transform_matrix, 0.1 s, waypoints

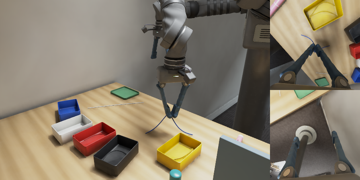R 473 135 944, 0 0 -100, 80 -60 0, 124. L 290 558 881, 0 1 -100, 84 55 1, 0. Camera 130 1172 1233, 40 -83 -39, -91 -42 -2
right matrix: 0.600 0.800 0.000 0.473 0.800 -0.600 0.000 0.135 0.000 0.000 -1.000 0.944; gripper: 0.124
left matrix: -0.545 0.838 0.003 0.290 0.838 0.545 0.006 0.558 0.004 0.005 -1.000 0.881; gripper: 0.000

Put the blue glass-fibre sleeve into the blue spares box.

left matrix: -0.537 0.844 0.002 0.291 0.844 0.537 -0.001 0.559 -0.002 0.002 -1.000 0.906
